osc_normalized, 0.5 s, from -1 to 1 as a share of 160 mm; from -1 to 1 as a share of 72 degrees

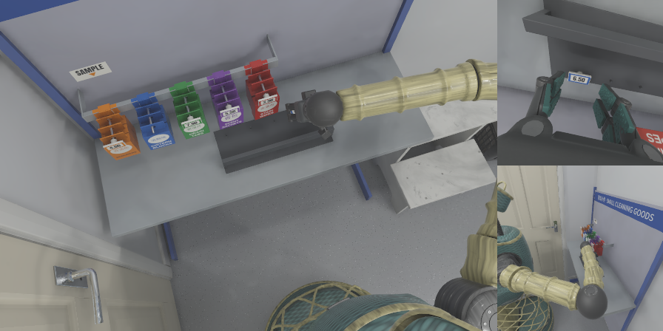R 707 -181 83, 48 -7 -88, 22 97 4, 62. Camera 257 143 1115, 33 -10 -94, -43 -90 -5

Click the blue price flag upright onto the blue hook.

[0.078, -0.043, -0.064, -0.032, -0.009, 0.046, -0.10]
